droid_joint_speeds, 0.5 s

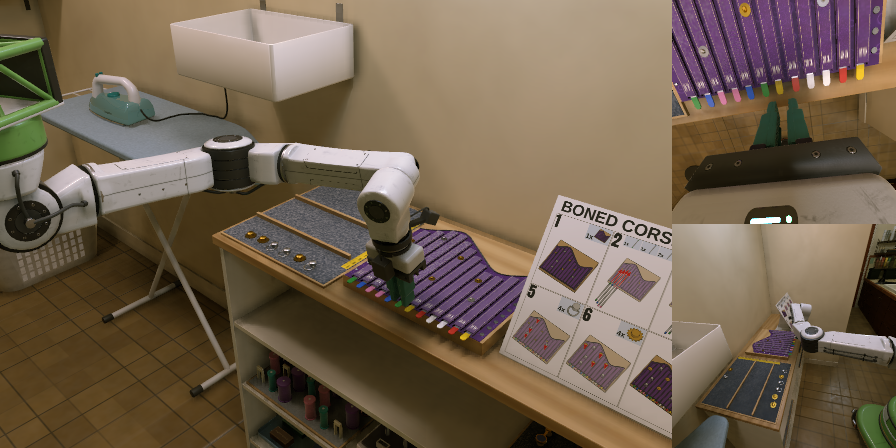R joints 26 85 84 70 -71 -90 107, 638 -539 85, 21 -9 -97, -37 -93 0, 15. Torso joints 325. Base. Camera -269 -798 752, 81 34 -48, 38 -93 -3

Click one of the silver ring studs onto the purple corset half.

[-0.37, -0.01, 0.03, 0.45, -0.03, -0.03, -0.08, 0.84, -0.001, 0.000, 0.000, 0.000]
